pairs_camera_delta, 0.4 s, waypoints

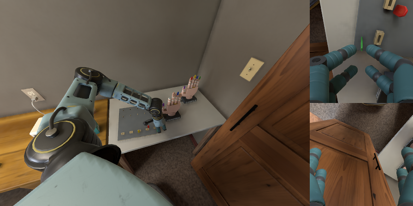R 365 -16 80, 0 70 71, -78 -45 44, 112, tips 19 -66 131, 19 66 131, -19 66 131, -19 -66 131. L 34 163 681, 13 66 74, -34 -67 66, 13, tips 18 14 131, 19 -15 131, -19 -14 131, -19 14 131. Base. Head 39 46. Camera 651, 0 -70 -71

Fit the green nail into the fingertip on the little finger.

R: position x=+0 y=+0 z=+0 | L: position x=+0 y=+1 z=+1 grip=-9 thumb thumb_x=+0 thumb_y=-6 thumb_z=+0 index index_x=+0 index_y=+4 index_z=+0 middle middle_x=+0 middle_y=+5 middle_z=+0 ring ring_x=+0 ring_y=-5 ring_z=+0 | base forward=+0 left=+0 turn_left=+0.0 | head pan=-0.1 tilt=+0.0
